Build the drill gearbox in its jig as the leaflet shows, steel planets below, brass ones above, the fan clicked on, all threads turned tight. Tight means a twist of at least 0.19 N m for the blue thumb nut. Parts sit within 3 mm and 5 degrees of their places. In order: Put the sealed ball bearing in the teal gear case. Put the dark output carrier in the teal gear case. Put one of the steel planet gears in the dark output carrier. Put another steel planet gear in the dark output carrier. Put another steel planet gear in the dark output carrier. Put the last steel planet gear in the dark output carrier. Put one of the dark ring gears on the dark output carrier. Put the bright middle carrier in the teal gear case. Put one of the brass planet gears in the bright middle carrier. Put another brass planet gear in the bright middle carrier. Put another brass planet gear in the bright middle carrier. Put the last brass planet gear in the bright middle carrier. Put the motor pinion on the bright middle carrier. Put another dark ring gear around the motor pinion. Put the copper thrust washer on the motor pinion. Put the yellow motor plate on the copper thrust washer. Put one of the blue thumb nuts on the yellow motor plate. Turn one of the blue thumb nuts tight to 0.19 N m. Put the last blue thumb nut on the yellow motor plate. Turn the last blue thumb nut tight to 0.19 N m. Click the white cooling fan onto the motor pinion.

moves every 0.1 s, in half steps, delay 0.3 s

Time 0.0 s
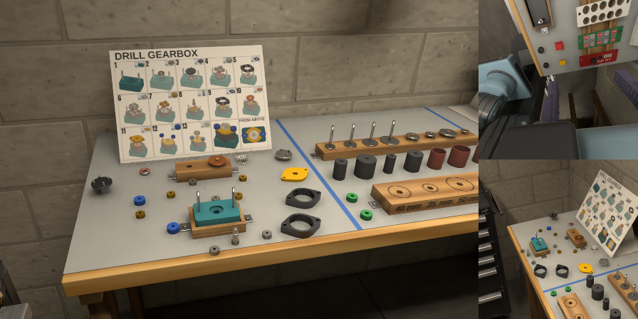C530 R801561476500600500478500598072e844494409

hold
B501500500
B505500500
B509500500
B514500500
B519500500
B524500500
B528500500
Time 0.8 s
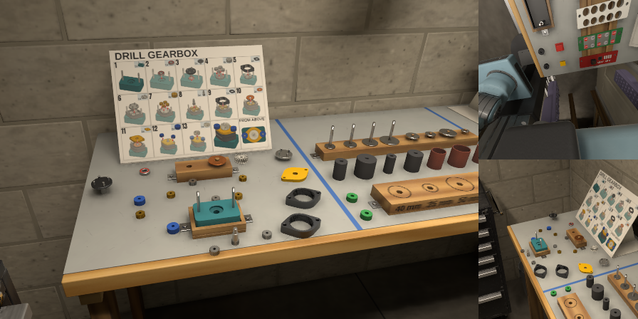C530 R799561476500600500478500598072e843494409

B532499500
B535499500
B539500500
B544500500
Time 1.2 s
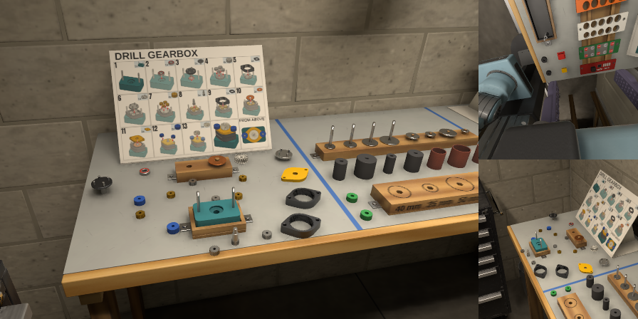C530 R790561474500600500478500598072e833494407

B548500500
B551500500
B554499499
B556499499
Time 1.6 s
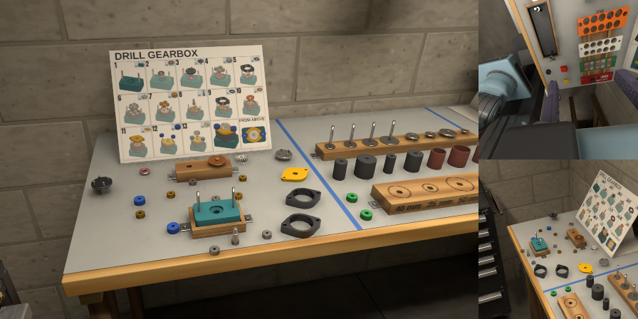C530 R773561470500600500478500598072e816494403

B559500500
B563500500
B565500500
B567499500
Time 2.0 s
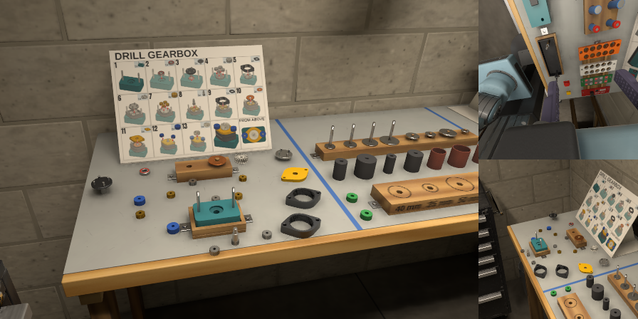C530 R750562465500600500478500598072e793494398

B568499500
B570500500
B571500500
B571500500
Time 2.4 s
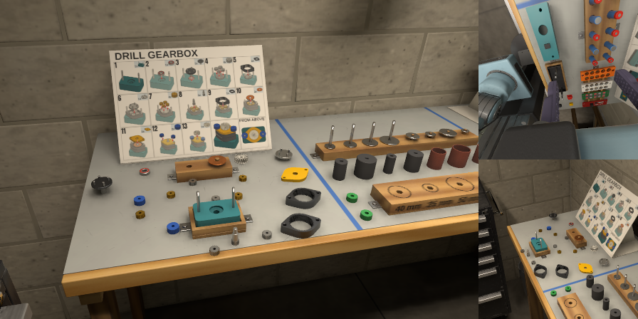C530 R722561459500600500478500598072e765494392

B571499499
B571499499
B572500500
B571500500
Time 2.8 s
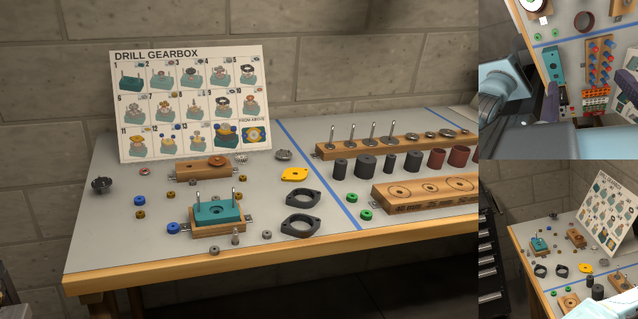C530 R691562452500600500478500598072e735494385

B571500500
B570500500
B568499500
B566499500
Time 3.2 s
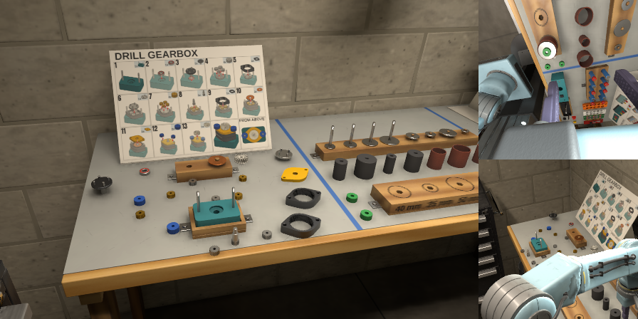C530 R661561445500600500478500598072e704494378

B564500500
B563500500
B561500500
B558500500
